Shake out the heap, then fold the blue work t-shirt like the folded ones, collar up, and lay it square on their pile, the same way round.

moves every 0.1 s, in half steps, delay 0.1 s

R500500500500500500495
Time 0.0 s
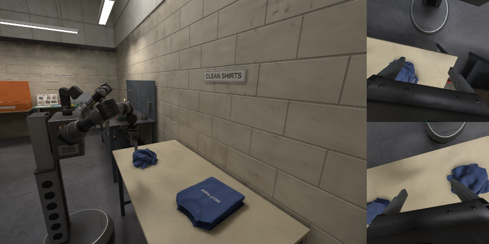C514 R410620528500600500451500587110e399541469 L335604593500600500451500587110e312524651

R510506510504492498500e499498503
R526516527510482497491e500498504
R538524541516472496500e506506506
R541526546518470495496
R540526544519470494500
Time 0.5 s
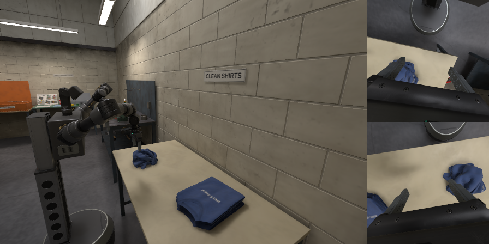C514 R416624535502600508438494578097e400542470 L335604593500600500451500587110e312524651

R540526544519470494495
R538526541519468494500
R538524541519468494496
R536524540519470494500
R536524540519470494495
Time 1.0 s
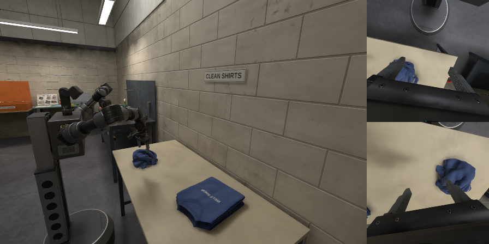C514 R426630545502597525419487557088e404550470 L335604593500600500451500587110e312524651

R532524537518470495500
R532522537518468495496e512524505
R529522536518468495500e510520506
R528520535519470494495
R525520532519470494500
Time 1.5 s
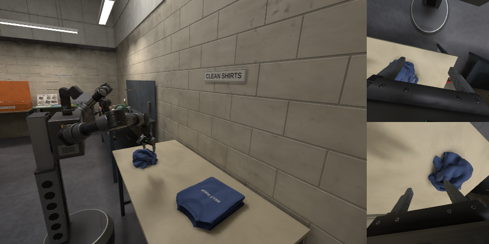C514 R433636554497592539407484532074e407556472 L335604593500600500451500587110e312524651

R524520530519470494496
R520520528518470495500
R517520527519470497495
R514518526519468497500
R513518523519468494496
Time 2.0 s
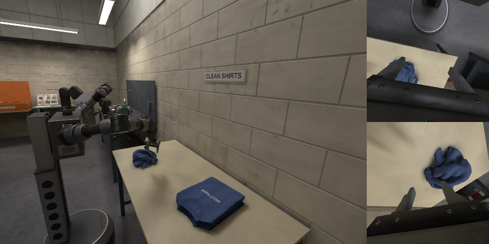C514 R438641561488585551401484504065e410563475 L335604593500600500451500587110e312524651

R510518522519470494500
R508518518518470495495
R506528524518470495500
R507544530518470495494
R508556535518470495500
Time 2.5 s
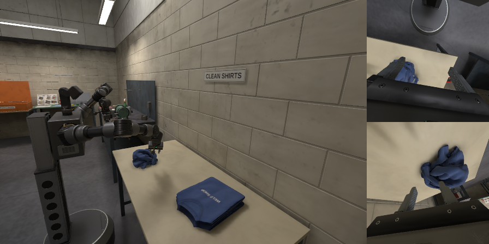C514 R440647567478578559403490476050e413571480 L335604593500600500451500587110e312524651

R509562536518470495495
R504560532518470495500
R500556525519470494500
R497540515516476496500
R497520506
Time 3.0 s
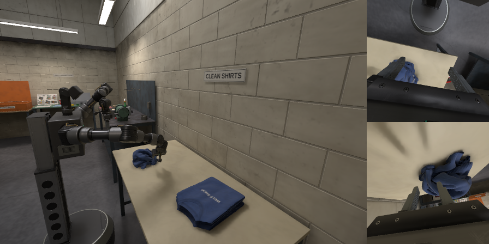C514 R441661574465570563412499452045e415584490 L335604593500600500451500587110e312524651

hold
hold
hold
R499502503500500500494
R492518514
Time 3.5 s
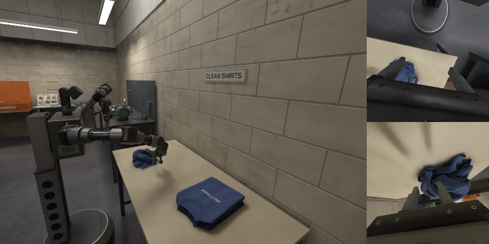C514 R441661574464569563413500451040e415585491 L335604593500600500451500587110e312524651

R481536524500500500492
R474546532
R474548535
R476546539e498526530
R477542538
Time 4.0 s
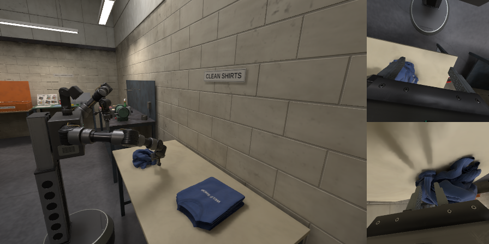C514 R436672581464569563413500451032e416591496 L335604593500600500451500587110e312524651

R486526524
R494512510
hold
R500500500500500500490
R500498500500500500490
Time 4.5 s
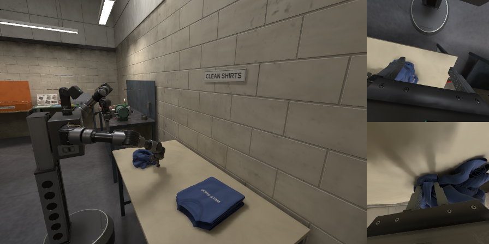C514 R434675585464569563413500451032e415594499 L335604593500600500451500587110e312524651

R500498500500500500490
R500498500500500500490
R500500500500500500490
R500500500500500500490
R500500500500500500491
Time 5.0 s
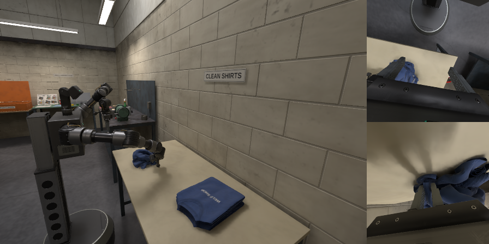C514 R434675585464569563413500451012e415594499 L335604593500600500451500587110e312524651

R500500500500500500494
hold
hold
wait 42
R497488499494490489500
R497474499487478480500
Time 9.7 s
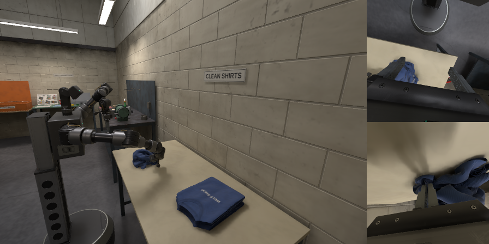C514 R434675584464569563413500450004e415592500 L335604593500600500451500587110e312524651

R496464500484472475500e498438538
R496464500482472476500e496444539
R495464498484472475500e493450533
R497460499484470475500e492448536
R497458499484470475500e488448541
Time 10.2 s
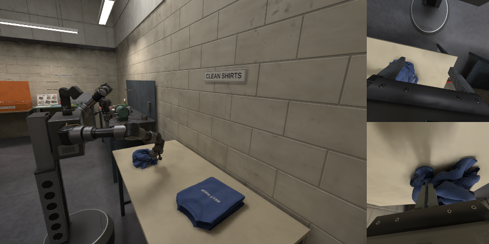C514 R433667584468583545428509432004e414579508 L335604593500600500451500587110e312524651

R496456500481470474500e486448542
R494458501481472474500e484448541
R494454501483472473500e483450539
R496454500484470475500
R496452500484470475500
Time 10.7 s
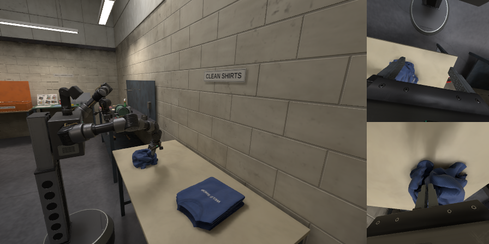C514 R432656584479594526449512415004e411566517 L335604593500600500451500587110e312524651

R494452501482472476500e475450541
R494450501484472475500e475452537
R495450503487470477500e479460523
R495452503493466479500e483464511
R494456506499464482500
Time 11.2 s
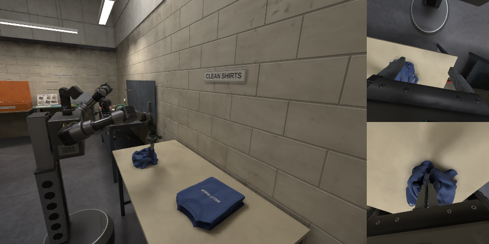C514 R431645585495599511474509404004e405555524 L335604593500600500451500587110e312524651

R494456506504462482500
R492456507505462484500
R490454508506462485500
R489454508506462485500
R489454508507462484500
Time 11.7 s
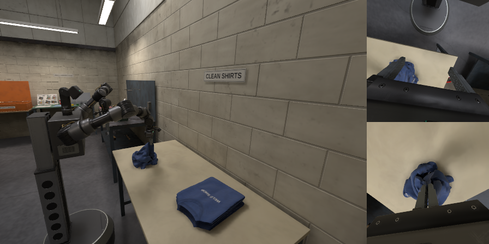C514 R429634586505599513507513401004e402546520 L335604593500600500451500587110e312524651

R486452508507462484500
R488450507507462484500
R486448508505462484500
R487448509505462484500
R485448510505462484500
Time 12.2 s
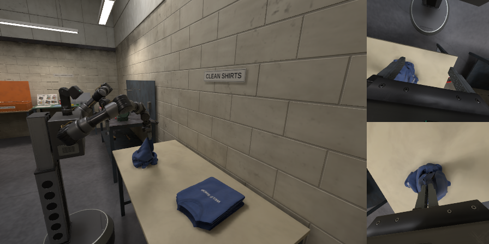C514 R426622588513597522540515409004e399537514 L335604593500600500451500587110e312524651

R484448509507462484500e479464475
R486448508507462484500
R486446508506462485500
R484444509506462485500
R485442510506462485500
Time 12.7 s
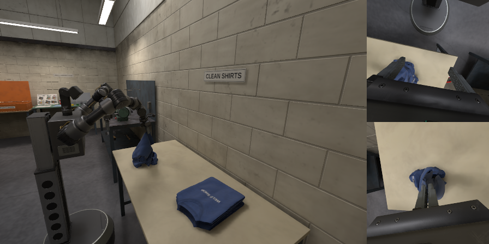C514 R423609590517593531568512428004e394529508 L335604593500600500451500587110e312524651

R486444508507464483500
R486442508507464484500
R485436510515466485500
R486426512520470487500
R484416513528476489500e492486440
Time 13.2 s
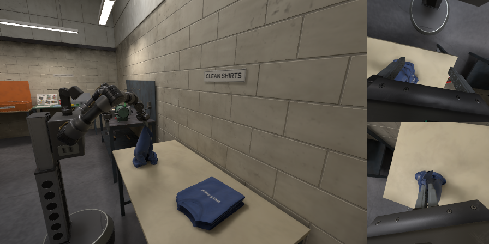C514 R419595593518588544588506452004e391524499 L335604593500600500451500587110e312524651

R483408514533478489500
R481404515535478490500
R481402515535478490500
R483402514534480491500
R483398514535478490500
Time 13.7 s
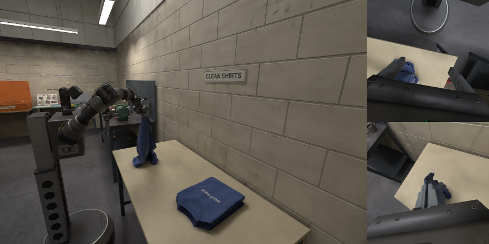C514 R415572596515571569596508471004e390524485 L335604593500600500451500587110e312524651

R483394514535478490500e501510456
R483392511536478491500e501512461
R481392511535478492500
R482390510535478490500
R483390511535480490500
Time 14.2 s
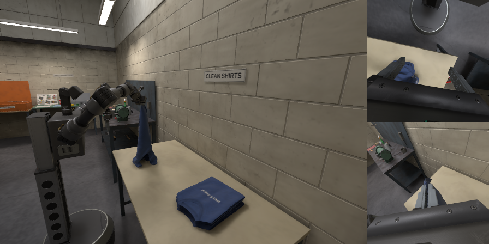C514 R411546599505547588599505491004e391527476 L335604593500600500451500587110e312524651

R485394510534480491500
R489428506522486495500
hold
R498494501
hold
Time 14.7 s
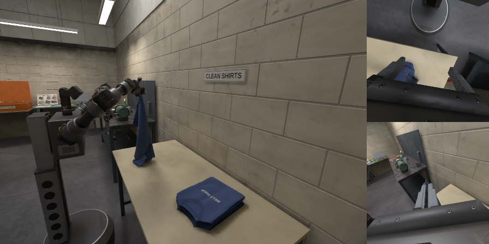C514 R408529601497530595600500503004e393529475 L335604593500600500451500587110e312524651

hold
hold
hold
hold
hold
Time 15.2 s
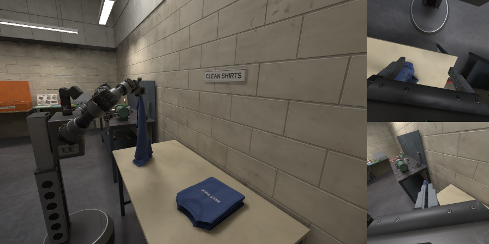C514 R408529601497530595600500503004e393529475 L335604593500600500451500587110e312524651

hold
hold
hold
hold
hold
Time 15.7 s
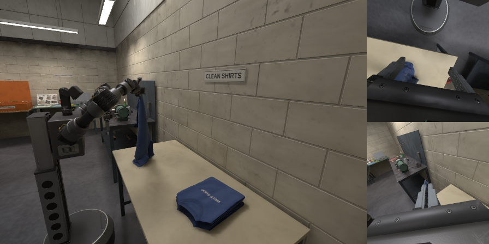C514 R408529601497530595600500503004e393529475 L335604593500600500451500587110e312524651

hold
hold
hold
hold
hold
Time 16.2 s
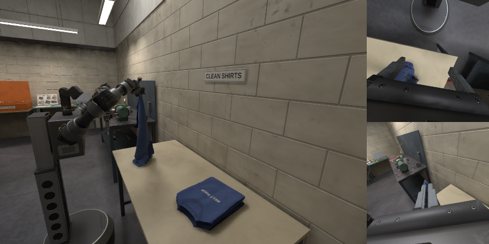C514 R408529601497530595600500503004e393529475 L335604593500600500451500587110e312524651

hold
hold
hold
hold
hold
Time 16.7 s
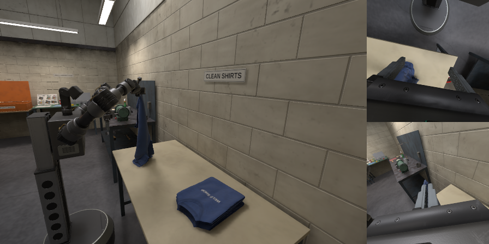C514 R408529601497530595600500503004e393529475 L335604593500600500451500587110e312524651

hold
hold
hold
hold
hold
hold
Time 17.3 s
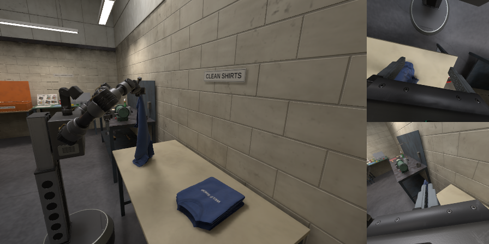C514 R408529601497530595600500503004e393529475 L335604593500600500451500587110e312524651

R499496498 L498498501
R499490498e496486497 L498490501e500490500
R498480501e496476497 L500480500e500480500
R498470501e499466498 L499470498e502468499
R498462501e500462500 L499462498e502462499
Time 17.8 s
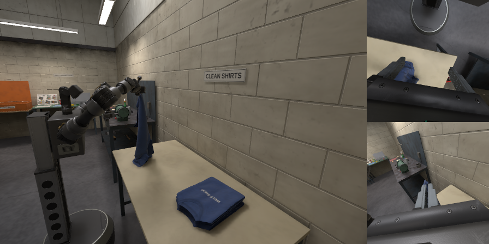C514 R408526601497530595600500503004e392525475 L335601593500600500451500587110e312520651

R500450500e500456500 L500452500e497454499
R500442500e496452502 L500442500e493450499
R499446498e498452501 L498446501e496450500
R497450499e500452500 L497450499e498452501
R497452499e502452499 L500454500e500452500
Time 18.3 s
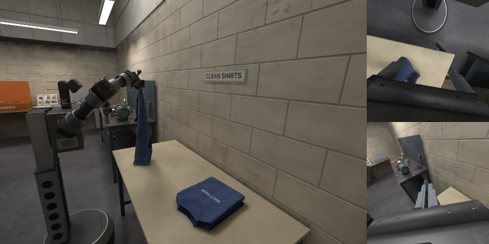C514 R408513601497530595600500503004e392514475 L335589593500600500451500587110e311509651

R500452500e500452500 L500452500e500452500
R500454500e500454500 L500454500e500454500
R500454500e500456500 L500456500e502456499
R498452501e500456500 L500454500e500456500
R498454501e500456500 L498454501e500456500
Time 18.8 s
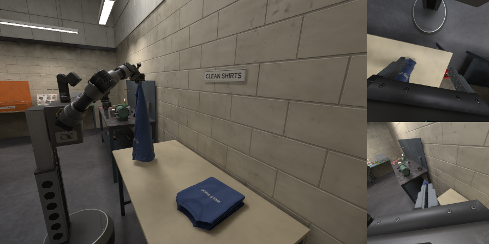C514 R408502601497530595600500503004e392502475 L335577593500600500451500587110e311497651

R498456501e500456500 L498456501e500456500
R500458500e501456497 L500458500e502456499
R499454498e501454497 L499456498e502454499
R499452498e501454497 L499452498e500452500
R497452499e500454500 L499452498e500452500
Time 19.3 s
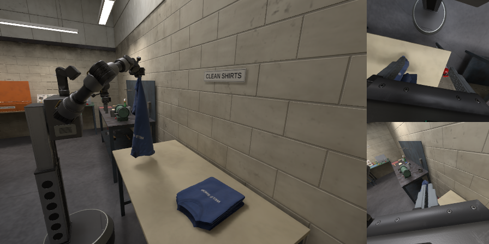C514 R408491601497530595600500503004e392491475 L335566593500600500451500587110e311486651

R498452501e500454500 L500452500e500454500
R498452501e500454500 L498454501e500454500
R500456500e500456500 L498456501e501456502
R500456500e500456500 L500456500e500456500
R500456500e500456500 L500456500e500456500
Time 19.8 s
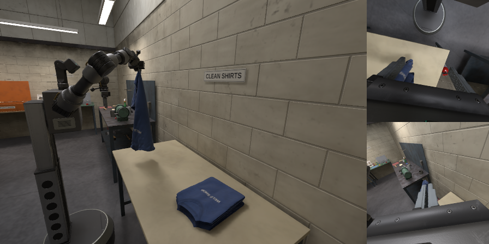C514 R408480601497530595600500503004e392480475 L335555593500600500451500587110e311475651

R499454498e500456500 L500456500e500456500
R499456498e500456500 L498456501e500456500
R498458501e502456499 L500458500e503458501
R498464501e504458498 L500466500e507460501
R498474501e503468496 L500476500e507468501
